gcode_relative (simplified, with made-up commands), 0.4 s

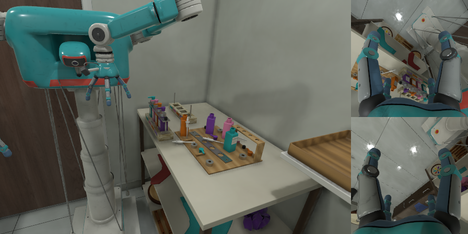R 485 -203 254, 0 0 -100, 0 100 0, 126, tips 0 -73 123, 72 0 123, 0 72 123, -72 0 123. L 265 116 320, 0 0 -100, 0 -100 0, 126, tips 0 73 123, 73 0 123, 0 -73 123, -73 0 123. Base. Camera 989 144 542, -87 29 -40, 29 95 4

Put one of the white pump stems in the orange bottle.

T1 G91 G1 X-0.6 Y0.0 Z0.4
T2 G91 G1 X-0.7 Y0.0 Z0.2
M100 (base) -3.0 -1.7 1.3
